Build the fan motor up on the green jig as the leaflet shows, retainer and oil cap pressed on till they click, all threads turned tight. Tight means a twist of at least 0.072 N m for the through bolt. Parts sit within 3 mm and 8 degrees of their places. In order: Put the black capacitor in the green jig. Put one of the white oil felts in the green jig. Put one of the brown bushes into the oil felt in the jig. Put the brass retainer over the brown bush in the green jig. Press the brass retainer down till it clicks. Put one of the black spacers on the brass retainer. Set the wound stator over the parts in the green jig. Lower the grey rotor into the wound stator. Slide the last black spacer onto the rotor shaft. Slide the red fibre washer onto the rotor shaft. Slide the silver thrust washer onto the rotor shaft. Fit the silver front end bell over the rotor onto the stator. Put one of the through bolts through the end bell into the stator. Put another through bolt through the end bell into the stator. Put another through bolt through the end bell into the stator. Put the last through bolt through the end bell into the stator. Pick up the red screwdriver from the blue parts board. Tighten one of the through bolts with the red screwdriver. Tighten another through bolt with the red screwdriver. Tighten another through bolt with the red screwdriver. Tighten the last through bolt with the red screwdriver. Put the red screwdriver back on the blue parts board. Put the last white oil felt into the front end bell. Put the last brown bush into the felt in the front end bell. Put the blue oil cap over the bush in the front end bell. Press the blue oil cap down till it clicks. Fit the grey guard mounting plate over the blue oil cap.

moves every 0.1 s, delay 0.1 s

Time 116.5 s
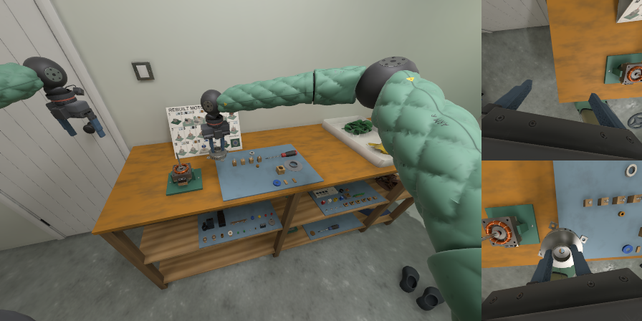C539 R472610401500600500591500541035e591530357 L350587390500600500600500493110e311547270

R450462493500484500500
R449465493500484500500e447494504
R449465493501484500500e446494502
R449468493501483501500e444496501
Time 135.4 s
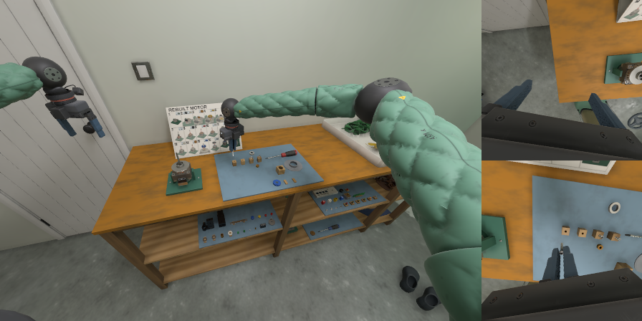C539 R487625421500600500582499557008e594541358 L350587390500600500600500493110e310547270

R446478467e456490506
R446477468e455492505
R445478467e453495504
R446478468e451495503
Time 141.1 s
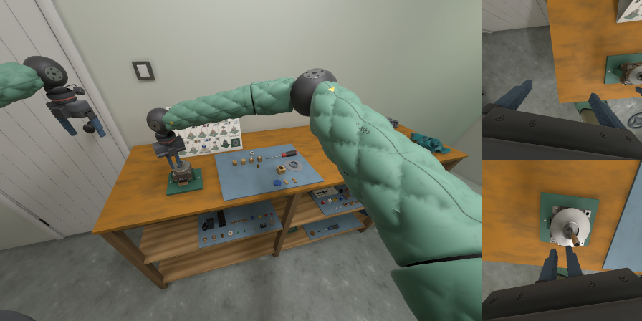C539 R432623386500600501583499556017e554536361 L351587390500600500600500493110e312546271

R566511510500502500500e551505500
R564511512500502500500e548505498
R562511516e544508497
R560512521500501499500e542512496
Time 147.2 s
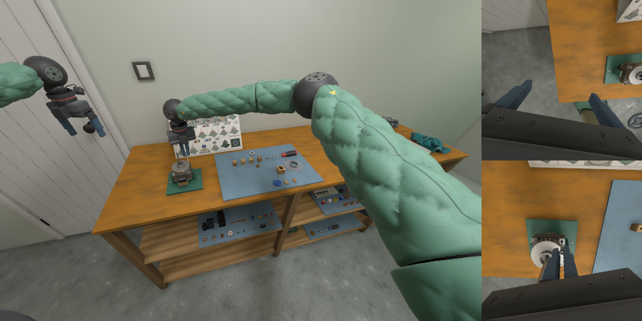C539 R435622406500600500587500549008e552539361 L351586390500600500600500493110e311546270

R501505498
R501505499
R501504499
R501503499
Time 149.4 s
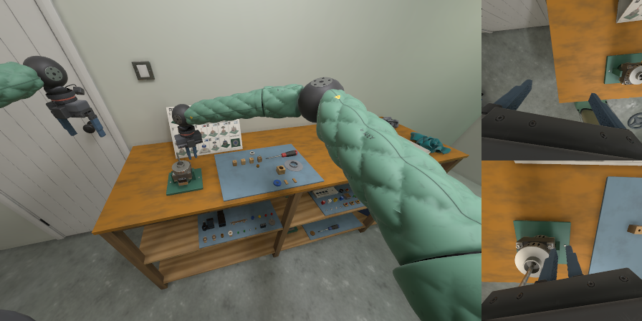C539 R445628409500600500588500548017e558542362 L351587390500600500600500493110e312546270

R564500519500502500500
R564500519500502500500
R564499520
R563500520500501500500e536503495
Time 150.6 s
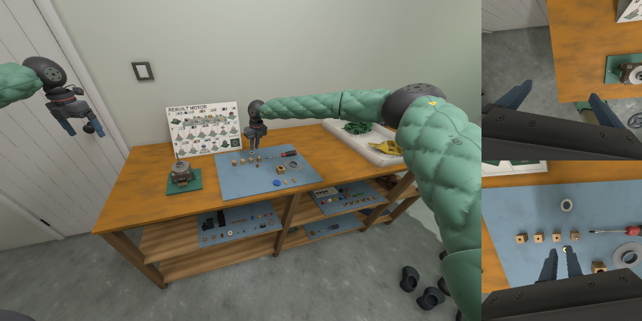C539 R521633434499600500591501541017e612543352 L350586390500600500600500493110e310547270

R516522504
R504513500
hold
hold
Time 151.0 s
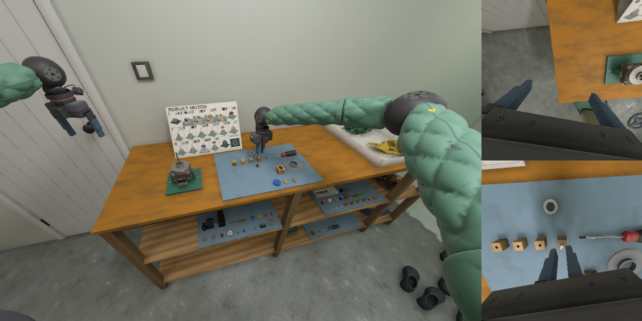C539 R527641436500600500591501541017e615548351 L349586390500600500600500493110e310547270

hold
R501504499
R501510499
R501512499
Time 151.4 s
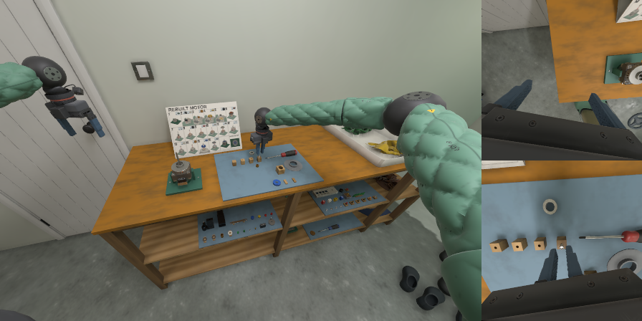C539 R527642436500600500591500541017e615548351 L350586390500600500600500493110e310547270

R501509499
R501505499
hold
hold
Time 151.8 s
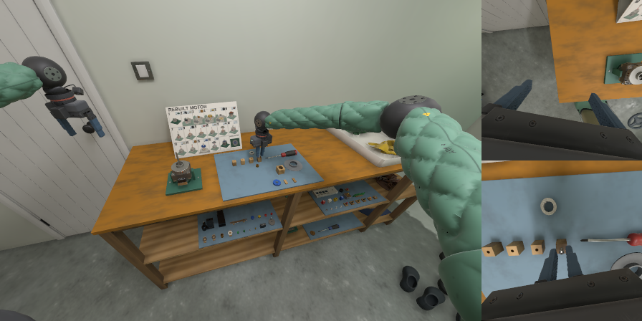C539 R527646436500600500591500541017e615551352 L350586390500600500600500493110e310547270

R500498498501501500497
R500499499500501500496
R501499499500500500500
R501499499500500500497
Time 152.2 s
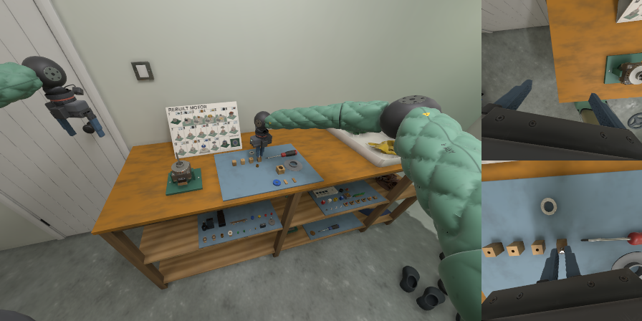C539 R527646436500600500591500541013e615550352 L350586390500600500600500493110e310547270

hold
R501498499500500500497
hold
hold
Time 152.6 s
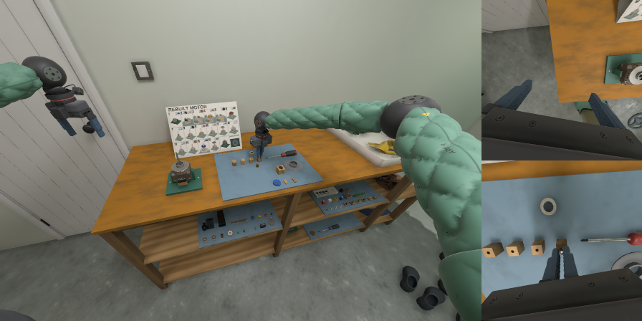C539 R527646436500600500591500541008e615551352 L350586390500600500600500493110e310547270

R501497499
R501491499
R501482498
R501472498
R499466497
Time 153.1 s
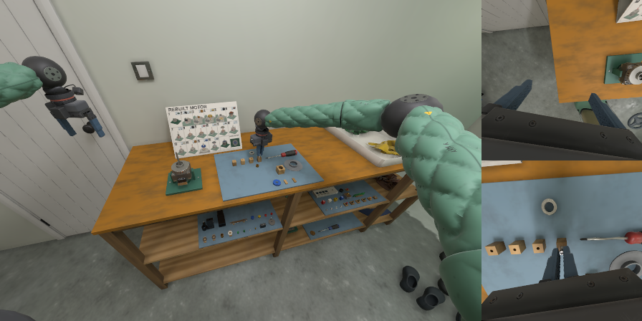C539 R527643436500600500591500541008e615549351 L350586390500600500600500493110e310547270

R487462492e490484502
R472464484e482482505
R458474477
R449486472
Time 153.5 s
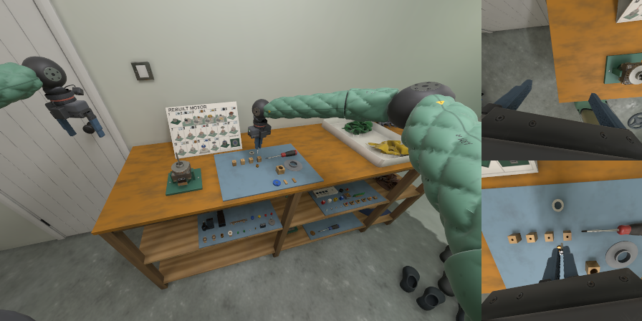C539 R522629433500600500591500541008e614541351 L350586390500600500600500493110e310547270

R446494470
R445495470e463498512
R446495470
R447494469
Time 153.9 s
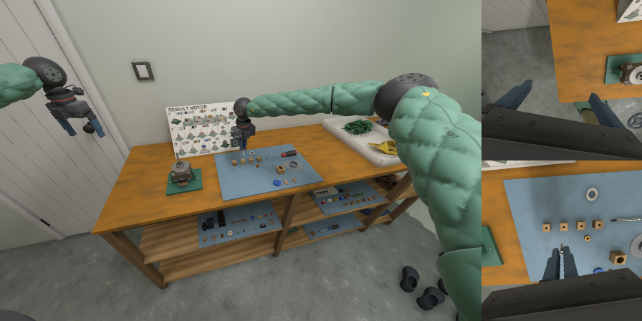C539 R500626422500600500591500541008e604537354 L350587390500600500600500493110e310547270

R446494469
R445494469e456500510
R445494470e454500509
R446494470e453501508
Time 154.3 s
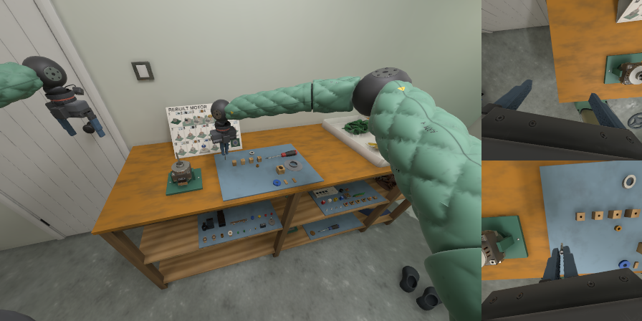C539 R477624410500600500591500541008e589535358 L350586390500600500600500493110e311547270

R446495469e451503507
R446495469
R449495472
R452495473
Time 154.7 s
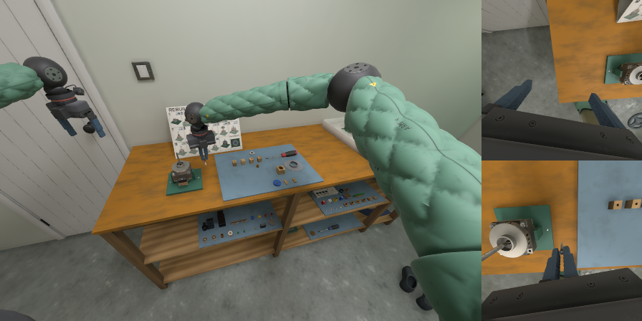C539 R455622398500600500591500541008e572533360 L350587390500600500600500493110e311547270

R465497479
R479500487
R493500494
R499499498
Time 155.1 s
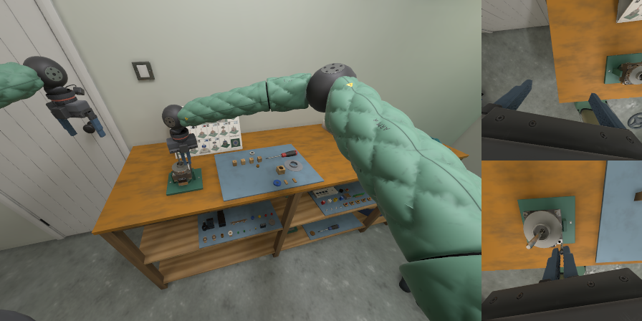C539 R440622390500600500591500541008e560534361 L351587390500600500600500493110e312546270

hold
hold
R500502498
R500505498
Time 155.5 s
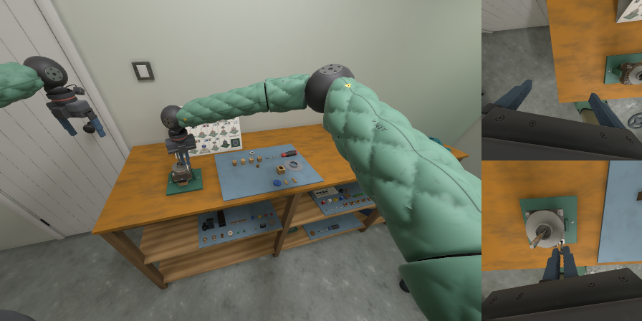C539 R439622390500600500591500541008e559534360 L351587390500600500600500493110e311546270

R501506499
R501504499
R501503499
R501503498
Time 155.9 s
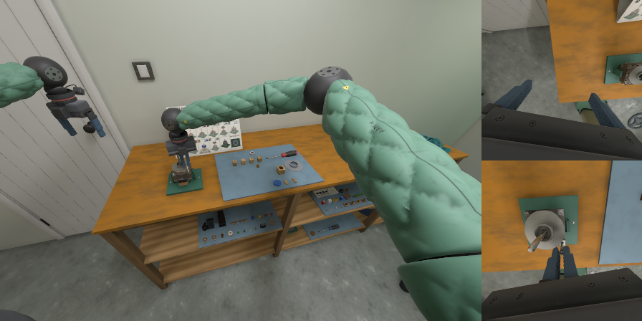C539 R439625390500600500591500541008e559536361 L351587390500600500600500493110e311546270

hold
hold
hold
R502502499
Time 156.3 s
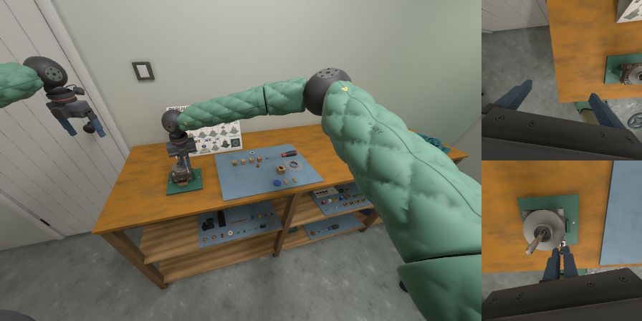C539 R439626389500600500591500541008e559536361 L351587390500600500600500493110e311546270

R502506499e491507501
R502508499
R501507499500500500509
hold
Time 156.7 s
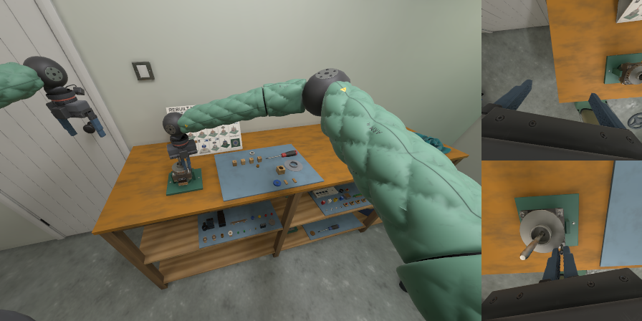C539 R439629389500600500591500541008e558537361 L351587390500600500600500493110e311546270

hold
R501498499
hold
hold
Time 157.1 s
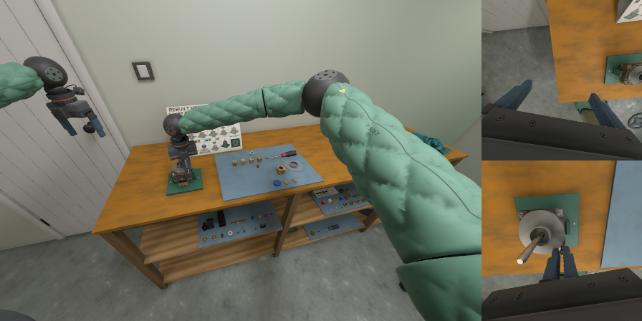C539 R439630389500600500591500541010e558538361 L351587390500600500600500493110e311546270

hold
hold
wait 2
R502489499
R506480501501502500500
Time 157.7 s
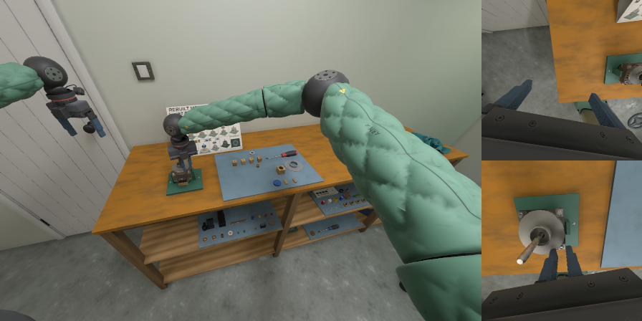C539 R439630389500600500591500541017e558538361 L351587390500600500600500493110e311546270

R524478510501509500500
R543484518500516500527
R557494524500521501500
R561504526500524501500e539503498
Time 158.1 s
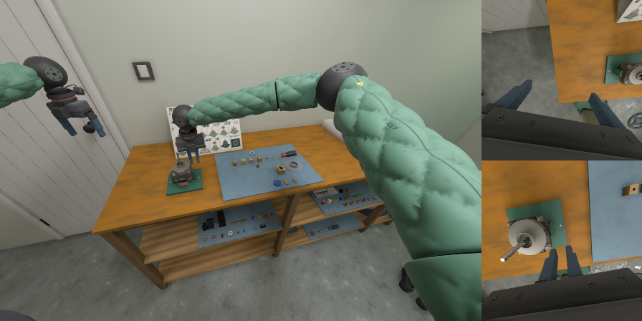C539 R451623395500600500597500526017e567533360 L351587390500600500600500493110e312546271

R562508527500524500500e536504497
R560508526499524500500e535506496
R559508526500524500500e533508496
R561509526500524499500e532508495
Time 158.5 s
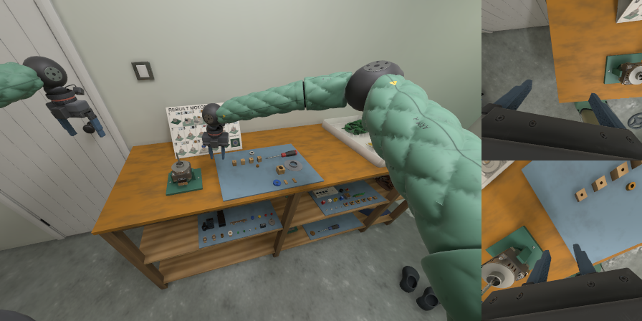C539 R476626406499600500600501491044e585532358 L350586390500600500600500493110e311546270

R560508526500523500500e531508494
R561508526500523500500
R562508527500524500500
R562509526500524500500
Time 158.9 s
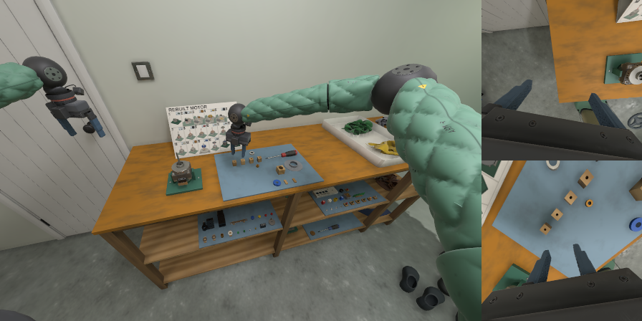C539 R500630418500600500591500459044e602533354 L350586390500600500600500493110e311547270

R561509526500524500500e522510494
R561508527500524499500
R560508527501523499500
R561509526501524500500
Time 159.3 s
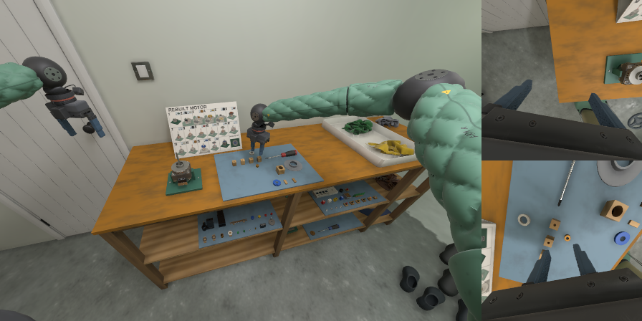C539 R525634429500600500572500430044e614536350 L350586390500600500600500493110e310547270

R561509526500524500500e514514496
R562508526500524500500e511513497
R558507525501522500500e508512498
R555507524501521500500
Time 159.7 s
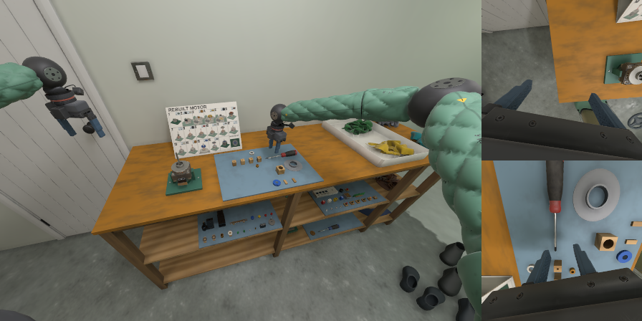C539 R550638440500600500544500410044e623539346 L350586390500600500600500493110e310547270

R542505518500516500500
R529503511500511500500
R514501505501506500500
hold
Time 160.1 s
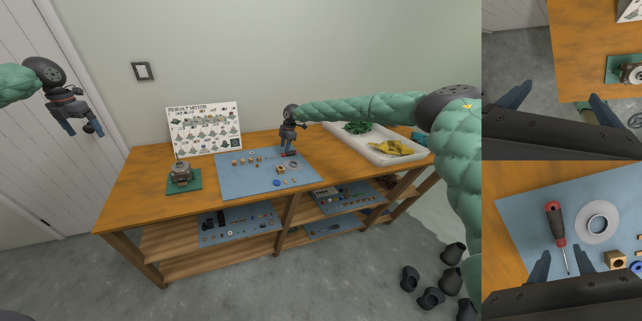C539 R565641447499600500524500403044e628542344 L349586390500600500600500493110e310547270

hold
hold
hold
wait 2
R500499499
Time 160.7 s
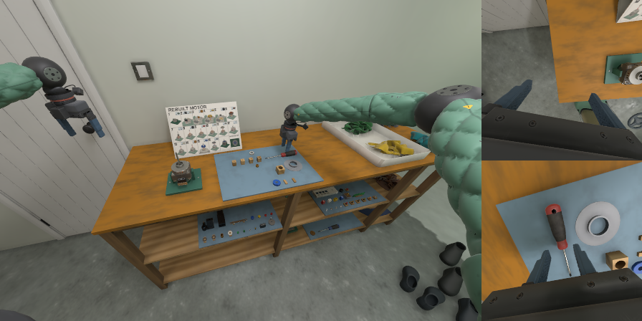C539 R565641448500600501523501403044e628542344 L349586390500600500600500493110e310547270

hold
hold
hold
R501506499
R502515499
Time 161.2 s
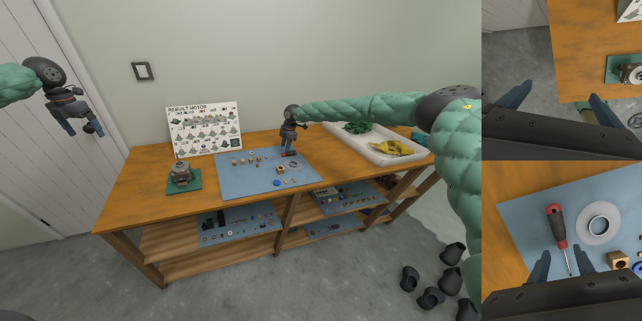C539 R565641448500600501523501403044e628543344 L349586390500600500600500493110e310547270

R502525499
R501528499
R501524499
R501514499500500499500
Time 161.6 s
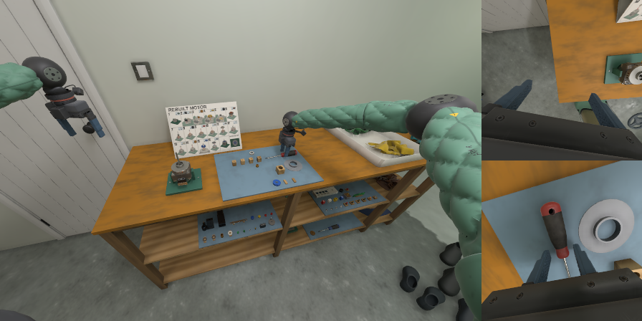C539 R565652448500600500523500403044e627548345 L349586390500600500600500493110e310547270

R501506498
R500501498500500500500
hold
hold
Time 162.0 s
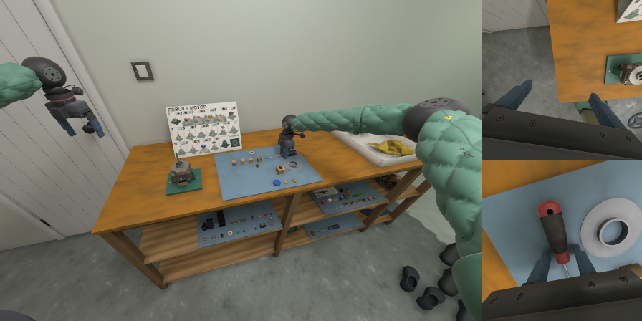C539 R565655448500600500523500403044e626550346 L349586390500600500600500493110e310547270

R502499499500500500471 L511497500502502500500
R501497499 L522497501504505500500
R501490499e491500505 L540495503507508499500
R498480497500503500500e491491504 L555493505509511499460
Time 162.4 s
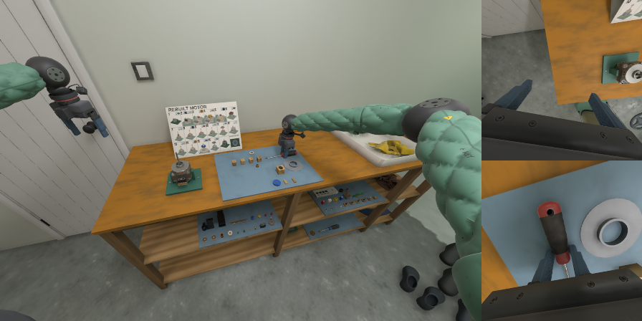C539 R565654448500600500523500403027e626550346 L355586391500600503599500488110e310547270

R489468493501514496500e486480505 L564492505511513498460
R477460487501526492500e477472508 L567492505511514497460
R465460482500536489500e464468512 L566492505511514496468
R459465479498542488500e454473516 L566492505511514496500
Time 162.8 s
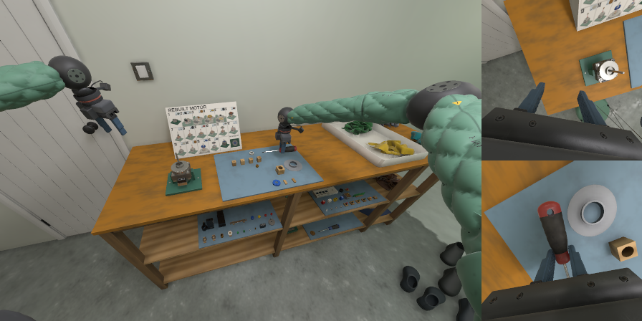C539 R559642445507600500499500400026e623541346 L380584394505598518595501470054e311543274

R456470476496546487500e447479518 L567493506511514495500
R455470475493548488500e446485517 L570493506511515494500
R453469473491549489500e445490517 L573492505511515494500
R453470473490548490500e451497514 L571491504510515493500
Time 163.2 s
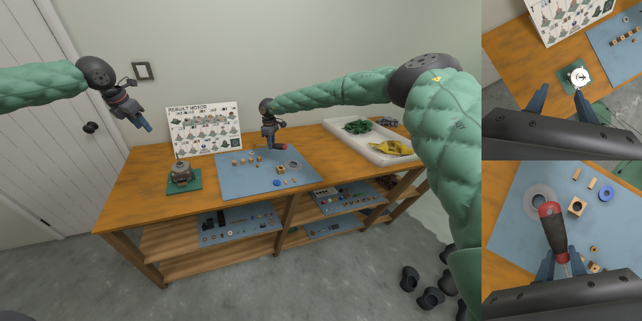C539 R541630435520597484437500422026e607528351 L408582396516594530587501452050e316538283

R452470472488547492500e457502512 L570491504510515493500
R450469472487548495500e465504510 L571490504510515492500
R448468473486549497500 L572490504509515492500
R447469474485549500500 L571491504509514491500e523488537
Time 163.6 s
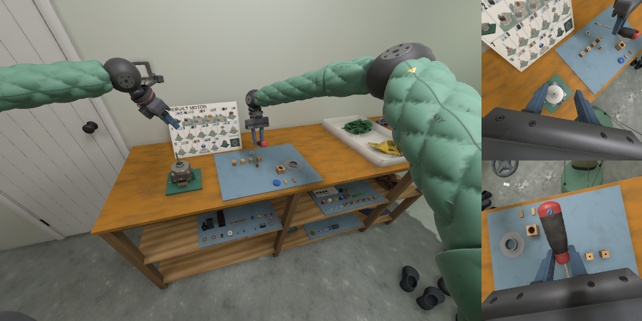C539 R520618424509590457402500479026e592523354 L437579398532587538576500435050e322532294

R446469476485548503500 L569492503508514491500e524491537
R446469477486548505500 L565492502507513491500e524494536
R446469479488547507500 L552493501506511493500e520498530
R448469481489545508500 L535493501504507495500e515500522
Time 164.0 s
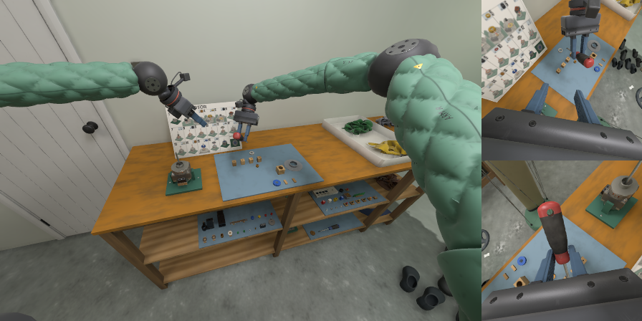C539 R498606414472580446411500546026e593522353 L463577400549578538562500422050e330527307

R460475486492536508500 L518495500502504497500e508502513
R472481491495526507500
R487490496497513504500
R495495498499505502500
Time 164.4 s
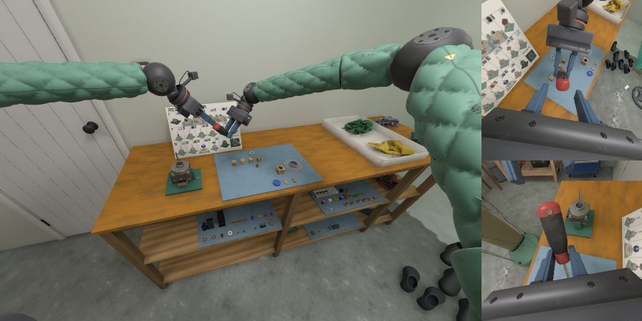C539 R482597410443571458440500580026e601517350 L470575401553576538558500418050e333526312

R500499500500501501500
hold
R502498499
hold
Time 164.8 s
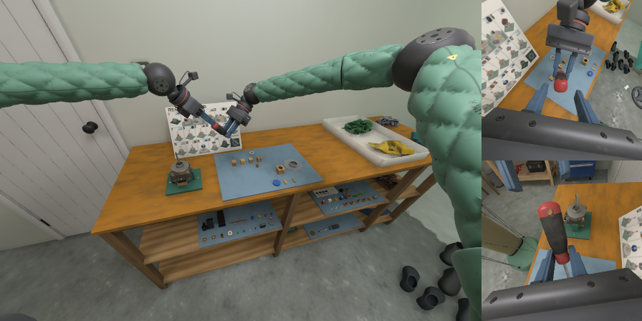C539 R482597410442570458442500581026e602517349 L470575401553576538558500418050e334526312

R502497498 L501498497
R502497497 L500498497
hold
L501498498
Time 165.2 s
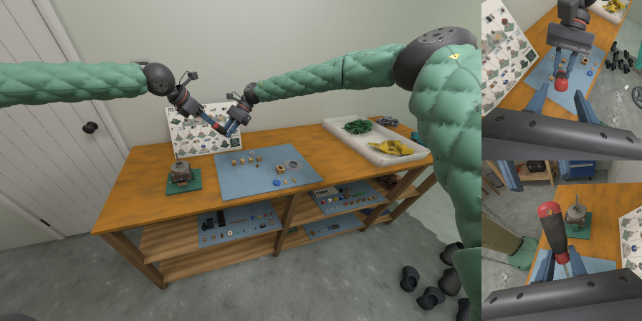C539 R482597409442570459442500581026e602517349 L469575400553576538558500418050e333526312

hold
hold
R501498499 L504503501
L507508503
L511512505
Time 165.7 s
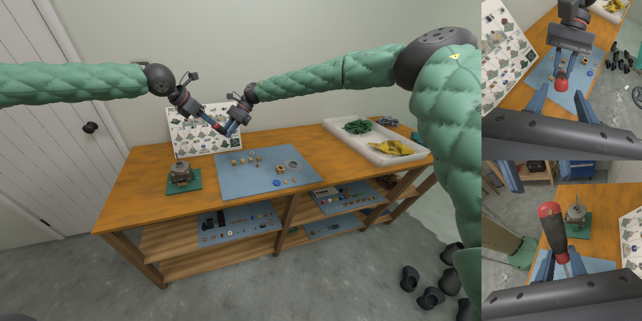C539 R482597410442570459442500581026e602517349 L470576401553576538558500418050e334526312

L512514506501499500500
L513516507
L514518507e515504520
L515518508e517502521
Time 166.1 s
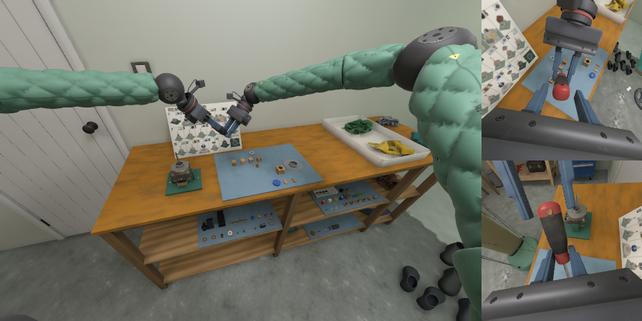C539 R482597409442570458442500581026e602517349 L475583404553576539558500419050e337527317

L515517509
L513515507
L510512505
L506506502
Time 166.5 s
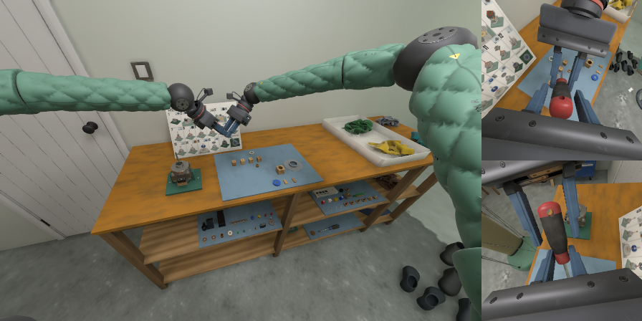C539 R482597409442570458442500581026e602517349 L480591408553576539558500419050e342528324

hold
hold
L501498498500500500468
hold
